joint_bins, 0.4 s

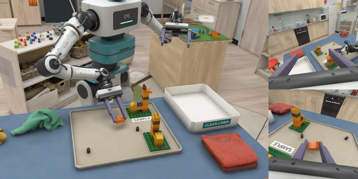R joints 38 63 -100 132 -23 -89 -66, 392 -309 56, 79 -29 -55, -35 -94 0, 47. L joints 15 47 -2 140 -100 61 -8, 417 97 349, 49 -80 -34, -85 -52 -1, 128. Torso joints 383. Base. Camera 1082 -1072 783, -55 69 -48, 77 64 4

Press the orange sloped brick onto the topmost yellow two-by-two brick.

146 163 130 143 110 184 107 73 128 128 128 128 128 128 128 255 128 128 128 128
